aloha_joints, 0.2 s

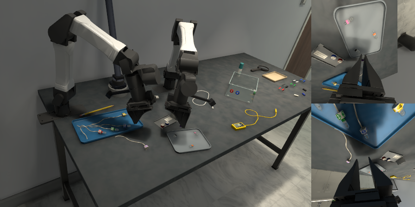R joints 39 5 111 43 89 -3, 321 -87 73, 27 24 -93, -67 74 0, 30. L joints 34 25 85 56 83 -93, 439 67 73, 12 -24 -96, 77 -59 24, 8. Camera 941 -508 634, -65 54 -54, 57 81 12
[0.599, 0.440, 1.489, 0.974, 1.442, -1.628, 0.11, 0.684, 0.086, 1.929, 0.756, 1.554, -0.045, 0.40]

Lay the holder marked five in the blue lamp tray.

[0.588, 0.348, 1.601, 0.877, 1.391, -1.675, 0.00, 0.643, 0.148, 1.870, 0.757, 1.588, 0.043, 0.40]
